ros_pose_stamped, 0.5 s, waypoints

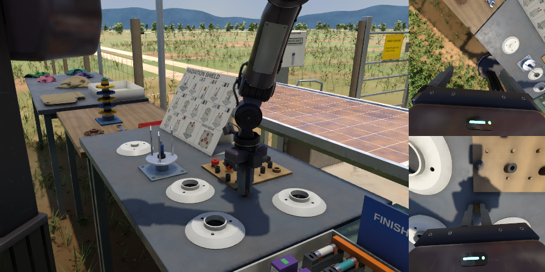R 279 -423 22, 0 0 -100, 82 -58 0, 15. L 461 316 444, 0 0 -100, 0 -100 0, 110. Base. Camera -511 -593 440, 89 32 -32, 34 -94 0
right_pose: {position: {x: 0.2792, y: -0.4234, z: 0.0222}, orientation: {x: -0.888, y: -0.460, z: 0.002, w: 0.001}}
right_gripper: {position: 0.0146}
left_pose: {position: {x: 0.4612, y: 0.3160, z: 0.4437}, orientation: {x: 1.000, y: 0.000, z: -0.001, w: 0.000}}
left_gripper: {position: 0.1100}
base: {forward: 0.0000, left: 0.0000, turn_left: 0.000}

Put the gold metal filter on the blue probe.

right_pose: {position: {x: 0.2849, y: -0.4032, z: 0.0749}, orientation: {x: -0.890, y: -0.456, z: 0.001, w: -0.001}}
right_gripper: {position: 0.0000}
left_pose: {position: {x: 0.4610, y: 0.3161, z: 0.4437}, orientation: {x: 1.000, y: 0.000, z: 0.000, w: 0.000}}
